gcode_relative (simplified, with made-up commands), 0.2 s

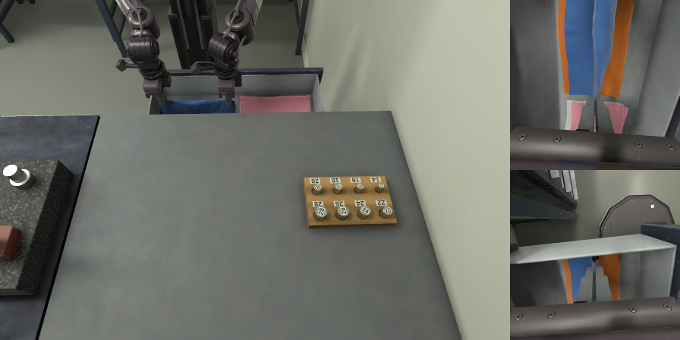R 286 -46 846, 0 0 -100, -100 -5 0, 2. L 273 170 846, 0 0 -100, -100 -6 0, 2. Base. Camera 969 285 1626, -49 -2 -87, -5 100 1

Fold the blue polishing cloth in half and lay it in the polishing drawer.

T1 G91 G1 X-9.7 Y-0.8 Z-9.2 A0.0 B0.0 C0.0 S0.4
T2 G91 G1 X-9.2 Y-0.5 Z-9.6 A0.0 B0.0 C0.0 S0.5
